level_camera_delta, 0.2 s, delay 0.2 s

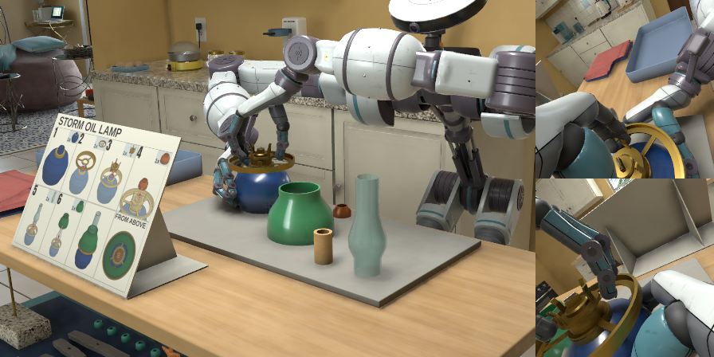R -49 502 1647, 58 44 -68, -76 0 -65, 119, tips 21 -20 149, 30 134 152, 6 124 155. L -32 412 1638, 0 100 0, 98 0 -22, 63, tips 22 -16 153, 33 -100 155, 9 -100 155. Camera 1418, -1 28 96, 100 4 0

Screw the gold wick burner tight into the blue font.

R501501500501500500495t501524505i498478506m501496500 L500499500499481501487t500493500i500508500m500508500
